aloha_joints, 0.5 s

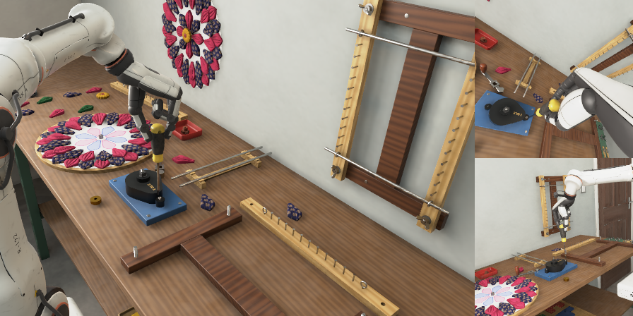R joints -45 -7 100 -59 86 38, 475 262 1040, -2 -7 -100, 97 -22 -1, 12, tips 22 42 176, 22 88 178, 9 64 89, -14 61 79, -31 59 73. Torso joints 335. Base. Camera 7 -564 1524, 57 65 -50, 77 -64 5
[-0.788, -0.126, 1.738, -1.038, 1.508, 0.657, 0.09, 0.022, 0.042, 0.176, 0.022, 0.088, 0.178, 0.009, 0.064, 0.089, -0.014, 0.061, 0.079, -0.031, 0.059, 0.073, 0.335, 0.000, 0.000, 0.000]

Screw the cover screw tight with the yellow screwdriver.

[-0.573, -0.277, 1.881, -0.396, 1.032, -0.161, 0.00, 0.026, 0.079, 0.162, 0.028, 0.053, 0.164, 0.009, 0.063, 0.090, -0.015, 0.061, 0.079, -0.030, 0.059, 0.073, 0.335, 0.000, 0.000, 0.000]
